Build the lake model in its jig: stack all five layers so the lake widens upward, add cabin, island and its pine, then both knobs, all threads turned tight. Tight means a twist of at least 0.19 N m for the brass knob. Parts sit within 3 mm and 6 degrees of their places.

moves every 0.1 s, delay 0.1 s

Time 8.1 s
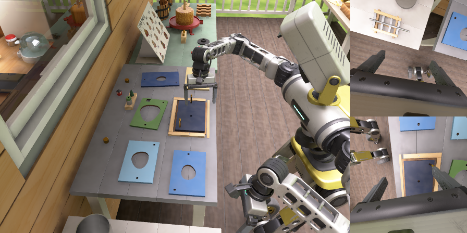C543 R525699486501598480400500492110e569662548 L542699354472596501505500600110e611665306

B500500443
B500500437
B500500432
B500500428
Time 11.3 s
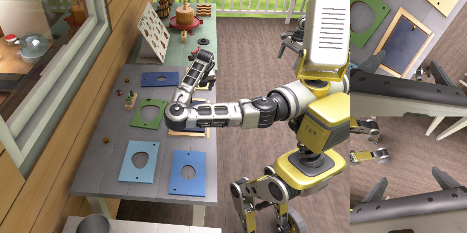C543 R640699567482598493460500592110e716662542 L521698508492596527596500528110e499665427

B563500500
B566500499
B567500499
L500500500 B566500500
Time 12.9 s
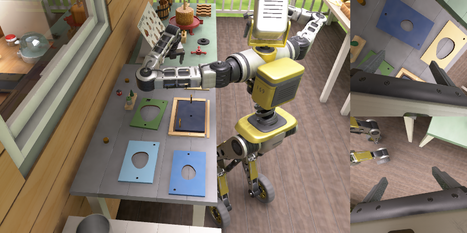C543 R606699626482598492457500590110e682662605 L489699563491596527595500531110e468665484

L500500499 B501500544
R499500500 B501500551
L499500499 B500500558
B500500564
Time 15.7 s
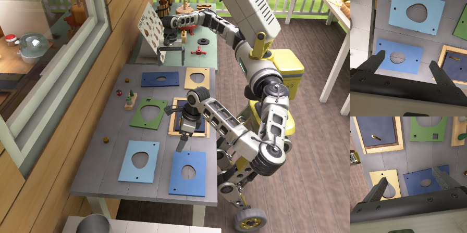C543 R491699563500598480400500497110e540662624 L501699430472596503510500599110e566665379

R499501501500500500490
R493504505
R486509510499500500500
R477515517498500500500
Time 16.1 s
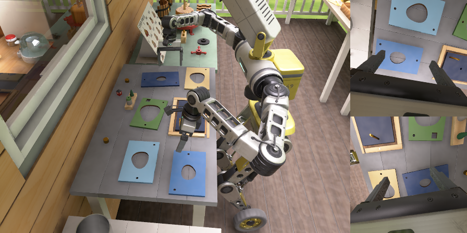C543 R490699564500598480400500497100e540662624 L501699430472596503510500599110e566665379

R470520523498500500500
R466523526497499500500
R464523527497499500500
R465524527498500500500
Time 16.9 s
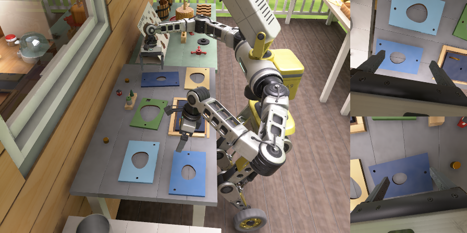C543 R463719584501596473400500496100e532668618 L501698430472596503510500599110e566665379

R486531510
R492527505500500500500
R497521502
R500512500
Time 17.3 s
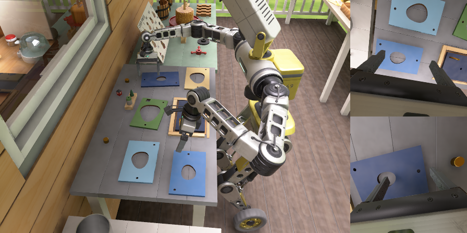C543 R458732588502596472400500496100e528673614 L501699430472596503510500599110e566665379

hold
hold
hold
R500501500
R500503500
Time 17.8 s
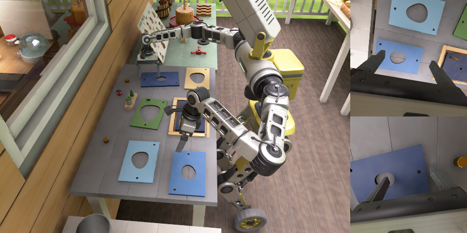C543 R458734588501596472400500496100e528674614 L501699430472596503510500599110e566665379

R500505500
R500506500
R500506499
R500506499
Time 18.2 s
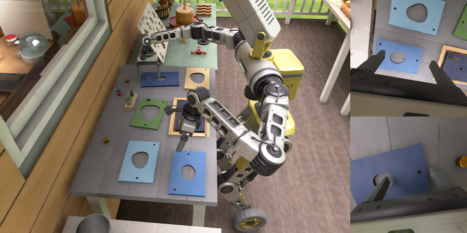C543 R458736588501596472400500496100e528675614 L501699430472596503510500599110e566665379

R500506500
R500506500
R500504500
R500502500
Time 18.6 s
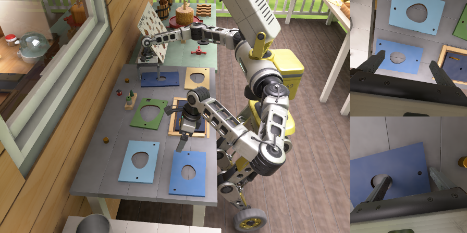C543 R458738587501596472400500496100e528676613 L501699430472596503510500599110e566665379

hold
R500500500500500500460
R500500500500500500460
R500500500500500500460
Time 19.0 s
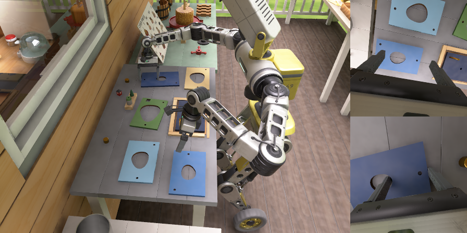C543 R458738588501596472400500496092e528676613 L501699430472596503510500599110e566665379

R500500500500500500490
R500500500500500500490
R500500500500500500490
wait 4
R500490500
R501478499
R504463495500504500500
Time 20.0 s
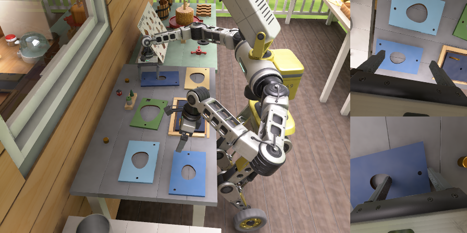C543 R458736588501596472400500496090e528676614 L501699430472596503510500599110e566665379

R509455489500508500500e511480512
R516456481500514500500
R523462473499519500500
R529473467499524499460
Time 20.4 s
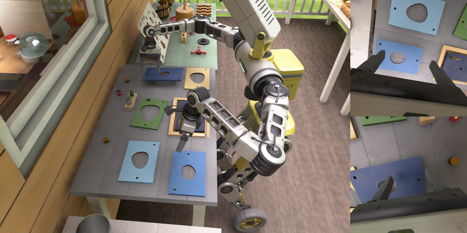C543 R461720583497596472400499508080e532669618 L501699430472596503510500599110e566665379

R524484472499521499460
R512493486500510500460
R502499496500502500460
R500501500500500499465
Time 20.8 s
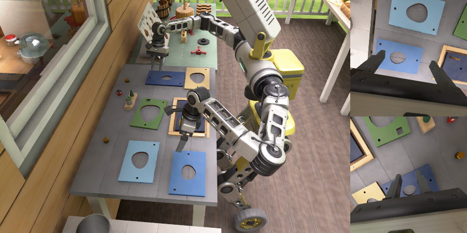C543 R471712573490596474406499534035e538666623 L501699430472596503510500599110e566665379

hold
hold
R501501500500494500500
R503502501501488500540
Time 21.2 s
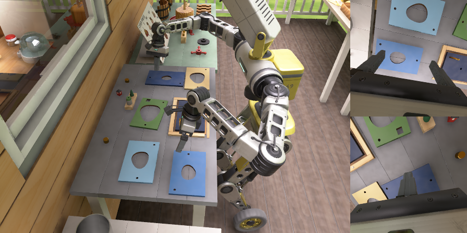C543 R471712573490596474406500534000e538666623 L501699430472596503510500599110e566665379

R505503502501481500540
R506504503501475500540
R507505503501472500519
R507505502501471500500
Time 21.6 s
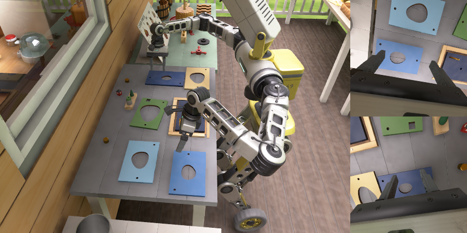C543 R472713574497596473400500508055e537667622 L501699430472596503510500599110e566665379

R507504503502470500500
R507504504502470500500
R507505504501470500500
R507505504501470500500
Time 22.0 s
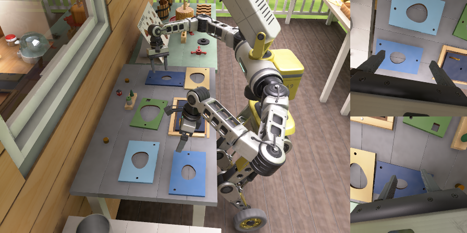C543 R475715575508597477406500465059e535668620 L501699430472596503510500599110e566665379

R507505505501471501500
R506505504501471501500
R506506504501470501500e496499497
R506507504501470501500e497497498
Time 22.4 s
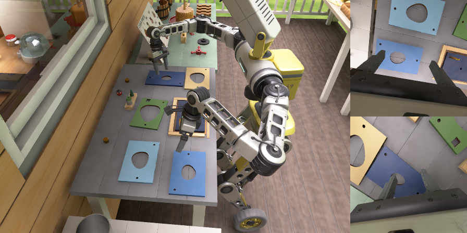C543 R479718577517597484434500425059e533669619 L501698430472596503510500599110e566665379

R506510505501471501500
R505514505501471501500
R505521504501473501500
R505527503500477501500
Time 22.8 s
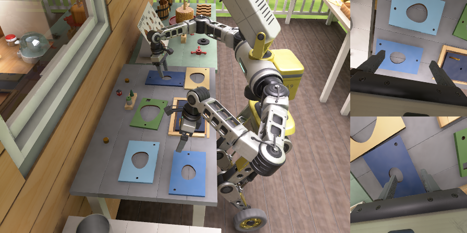C543 R481722579520598493466500406059e532669618 L501699430472596503510500599110e566665379

R503527502500486501500
R501523501500494501500
R500513500
hold
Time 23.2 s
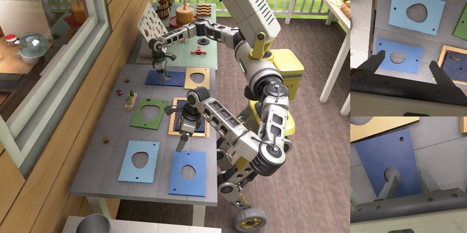C543 R482733580520598498489500401059e533672618 L501699430472596503510500599110e566665379

hold
R500500500
hold
R500503500
R500505500
R500506500
R500506500
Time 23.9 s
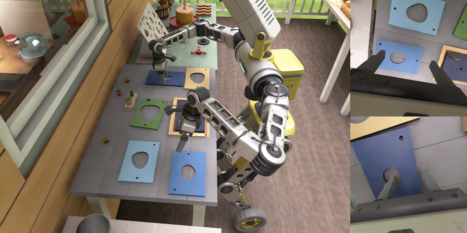C543 R482735580520598498489500401059e532673618 L501699430472596503510500599110e566665379

R500506500
R500506500
R500505500
R500505500
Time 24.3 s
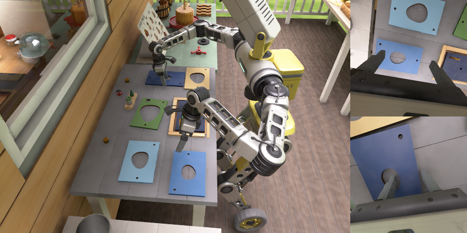C543 R482737580520598498489500401059e532674618 L501699430472596503510500599110e566665379

hold
hold
R500500500500500500460
R500500500500500500460
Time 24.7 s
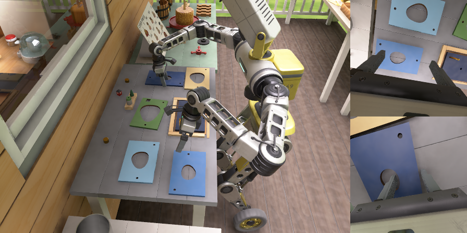C543 R482739580520598498489500401059e532674618 L501699430472596503510500599110e566665379

R500500500500500500460
R500500500500500500490
R500500500500500500490
R500500500500500500490
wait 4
R500490500
R500478499500501500500
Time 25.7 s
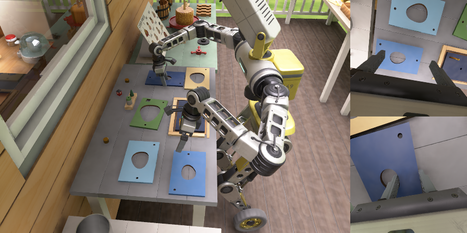C543 R482738580520598498489500401049e532674618 L501699430472596503510500599110e566665379

R501464495500504500500
R503456488500507500500
R507455477500513500500
R510461467501519499500
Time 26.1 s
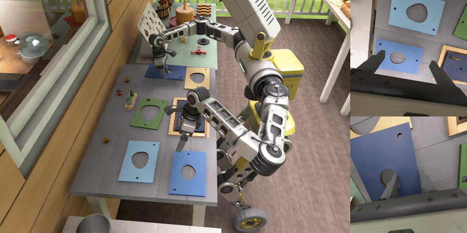C543 R483723576519598496481500402049e533670618 L501699430472596503510500599110e566665379

R513470459500524499500
R513478454500527500500e491491493
R514486453500529500500e490492492
R514491452500529500500
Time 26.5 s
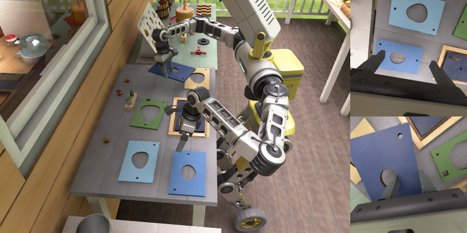C543 R488711558516598490447500415049e530666616 L501698430472596503510500599110e566665379

R514496452500529500500
R514497452499528500500
R514499452499528500500
R513501453500529500500
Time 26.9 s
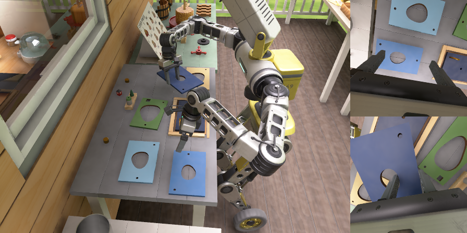C543 R495709538511598483417500444049e524665611 L501699430472596503510500599110e566665379

R512502455500528499500
R512502457499526499500
R512503460500524500500e483496474
R511504463500523500500e484494472
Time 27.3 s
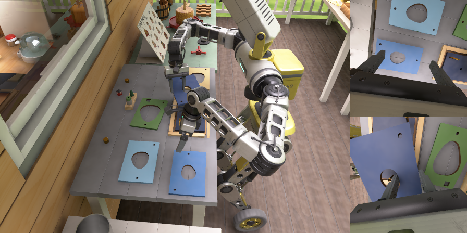C543 R500710519504598480402500481049e517665601 L501699430472596503510500599110e566665379

R509507468500520500500
R508511474500516500500
R505515485500510500500
R502516495
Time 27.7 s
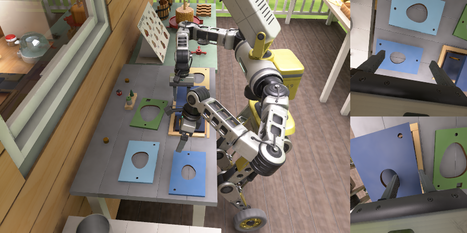C543 R504714507498598481400499508049e511664590 L501699430472596503510500599110e566665379

R500510500
hold
hold
hold
R500504500500500499500
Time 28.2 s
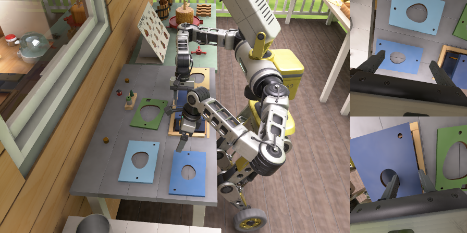C543 R504718506498598481400499509049e510666589 L501699430472596503510500599110e566665379

R500508500
R500509500
R500507500
R500509500
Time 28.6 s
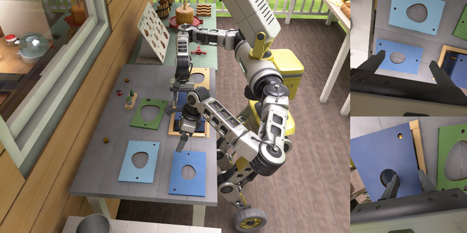C543 R504720506498598481400500509049e510668589 L501699430472596503510500599110e566665379

R500512500
R501517500
R501521500
R500520500
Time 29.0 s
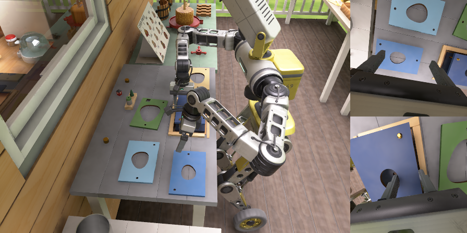C543 R504726506498598481400500509049e510670589 L501699430472596503510500599110e566665379

R500517500
R500512500
R501508500
R500504500
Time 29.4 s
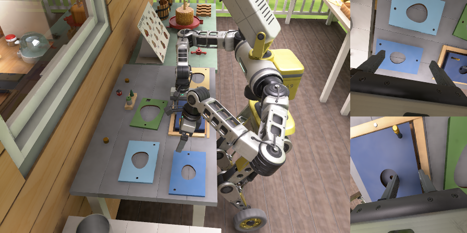C543 R504734506498598481400500509049e511674588 L501699430472596503510500599110e566665379

R500501500
hold
hold
R500500500500500500510
hold
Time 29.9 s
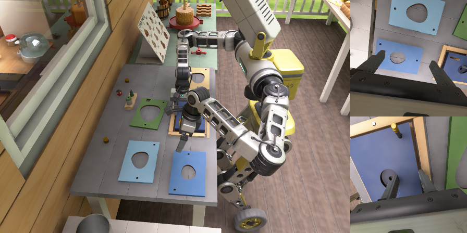C543 R504735506498598480400500509049e511675589 L501699430472596503510500599110e566665379

hold
hold
R500495500 L500501499500497499500
R500486500 L500504498500493497500
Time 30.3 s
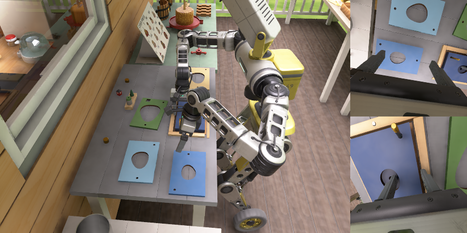C543 R504734506498598480400500509059e511675589 L501699430472596503510500600110e566665379

R500474501 L499507496500486494460
R499463502500501500500 L499510494500480491460
R499455504499504500500 L499512493501476489460
R498452509499507500500e504473509 L500513493502474489500e492502502
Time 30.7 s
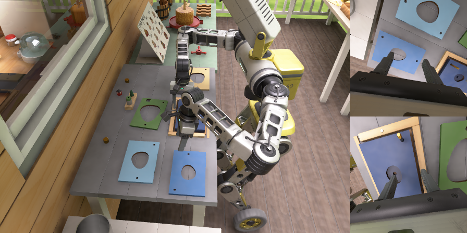C543 R504722507498598480401500510059e511670589 L501702428482598498487500599056e562666381

R497453516499512500500 L500513493503473489500e491503504
R495456523498518500500 L499513494504474489500
R493464528497523501500 L499513495505474490500
R492474532497526501500 L499512495506474491500
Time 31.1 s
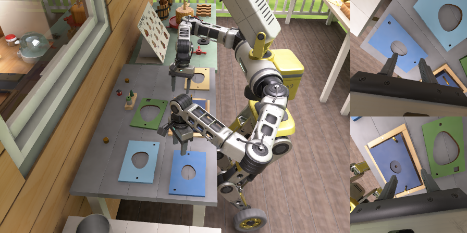C543 R502702514493597478405500531059e514660596 L501708425499600500450500586053e558667383

R492483534497527501500 L498512495507473491500
R492489534497527502500 L498513496508473492500
R492494535498526502500 L497512496508474493500
R492497535498526502500 L497512496509474494500
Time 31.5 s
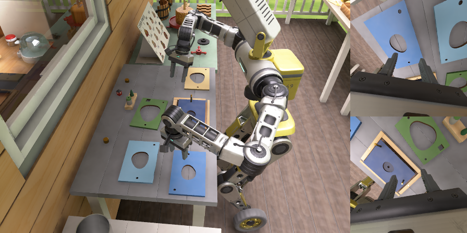C543 R499696529482596479425500566059e523657608 L500713424509599512420500560053e557670383

R491499535498527502500 L496515497510474495500
R491501535499527503500 L496519496511473495500
R492502536499527503500 L496524496510476497500
R493502536499527503500 L496531497508480498500
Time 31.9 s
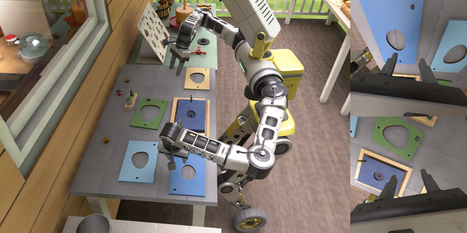C543 R495695542472595484452500587059e532658618 L499719422509595529404500529053e561672381

R493504535499526503500 L497532499505487499500
R493506533500524503500 L499527499503494500500
R494508528500520502500 L500518499
R496510520500514502500e511502506 L500508500
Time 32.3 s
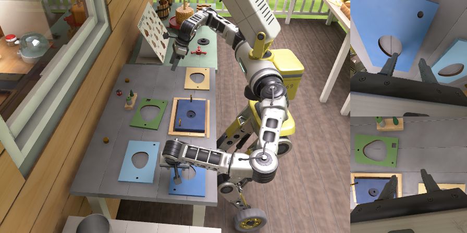C543 R492697558463593496492501600059e541660624 L498732421504592538400500509053e565676381

R498509511501508501500e506500504
hold
hold
R500500500500500500500
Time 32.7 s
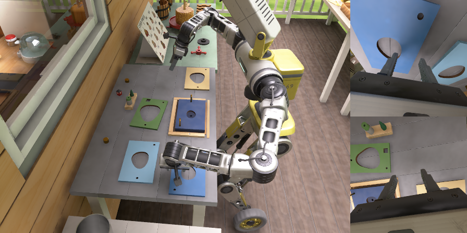C543 R491700562462593501502500600059e544660626 L497733421503592538400500509053e565677381

hold
L500501500
L500504499
L500506499
L500506500
L500505500
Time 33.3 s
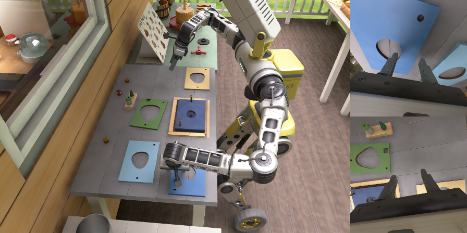C543 R491700562462593501502500600059e544660626 L498735421504592538400500509053e565677381

L500506500
L500506500
L501506500
L501505500
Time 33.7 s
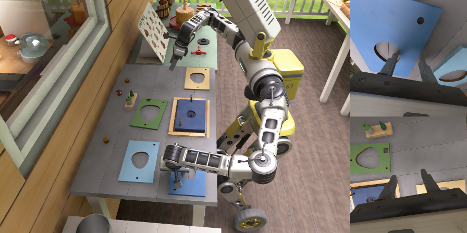C543 R491700562462593501502500600059e544660626 L497737421503592538400500509053e565678381

hold
hold
L499500500500500500460
L499500500500500500460
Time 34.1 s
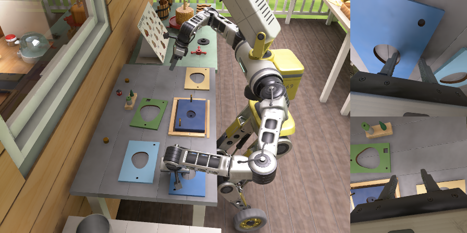C543 R491700562462593501502500600059e544660626 L498738421504592538400500509053e565678381

L500500500500500500460
L500499500500500500490
L500499500500500500490
L500499500500500500490
hold
L500500500
hold
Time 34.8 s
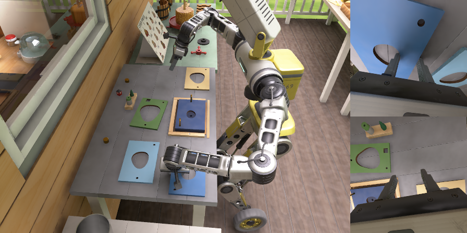C543 R491700562462593501502500600059e544660626 L498738421503592538400500509042e565678381

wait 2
L500490501
L500479501
L501466505
L501458511
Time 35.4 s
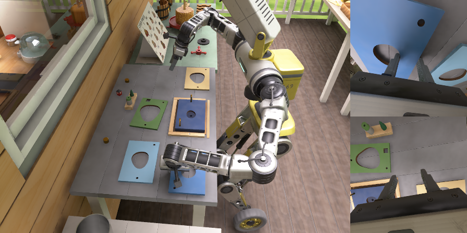C543 R491700562462593501502500600059e544660626 L498734421503592538400500509042e565677381

L502457522e493488501
L503462533e489489503
L504470542
L504477547
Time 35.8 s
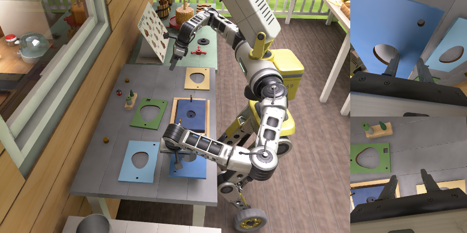C543 R491700562462593501502500600059e544660626 L498717430503592538400500509042e563672381

L504484550
L504489551
L504494551
L504497551
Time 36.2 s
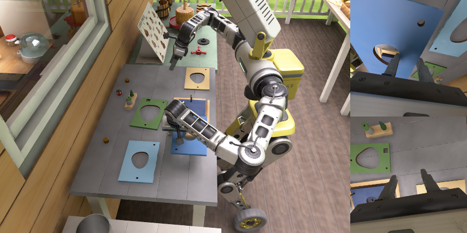C543 R491700562462593501502500600059e544660626 L500710448503593538400500509042e553672385

L504498551
L505499550
L504501547e472498526
L504501545
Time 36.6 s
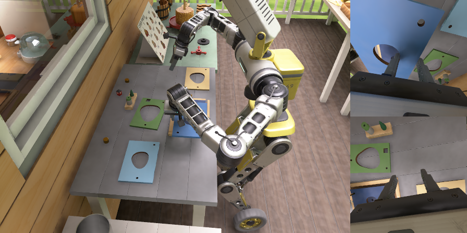C543 R491700562462593501502500600059e544660626 L501709473503593538400500509042e540673394

L504501543
L504502542
L503503539
L503504535
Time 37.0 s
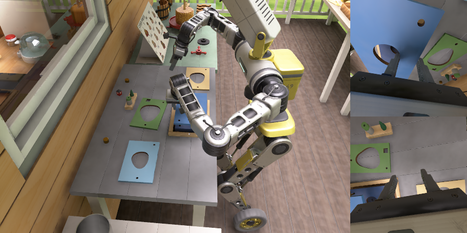C543 R491700562462593501502500600059e544660626 L503710492503592538400500509042e530673406

L503507531
L502511525
L501514515
L500515505
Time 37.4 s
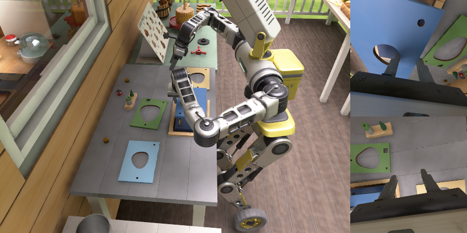C543 R491700562462593501502500600059e544660626 L504713505504592538400500509042e524674416

L500510500
hold
hold
L500504500
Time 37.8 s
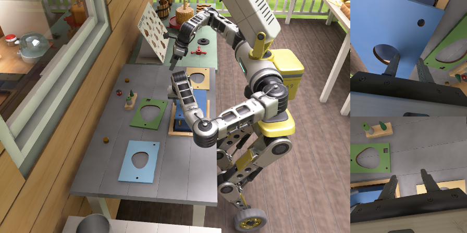C543 R491700562462593501502500600059e544660626 L503718506503592538400500509042e523676417

L500508500
L500509500
L500509500
L500513499
